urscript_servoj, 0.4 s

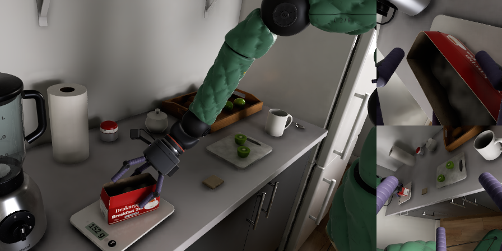R joints 12 5 27 118 75 50 49, 455 -51 324, 30 88 -37, 86 -42 -29, 102. L joints 65 2 67 72 71 -48 121, 122 716 84, -39 67 -63, 91 17 -39, 93. Torso joints 398. Camera -505 648 594, 89 -9 -45, -5 -99 11
servoj([0.2070, 0.0885, 0.4717, 2.0516, 1.3169, 0.8786, 0.8622]) # right
rq_move(0) # right
servoj([1.1393, 0.0273, 1.1709, 1.2538, 1.2465, -0.8454, 2.1038]) # left
rq_move(22) # left
set_torso([0.398])

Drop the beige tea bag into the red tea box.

servoj([0.2078, 0.0886, 0.4716, 2.0515, 1.3164, 0.8793, 0.8621]) # right
servoj([1.0455, -0.1699, 1.1715, 1.4376, 1.3117, -0.8845, 2.0623]) # left
rq_move(40) # left
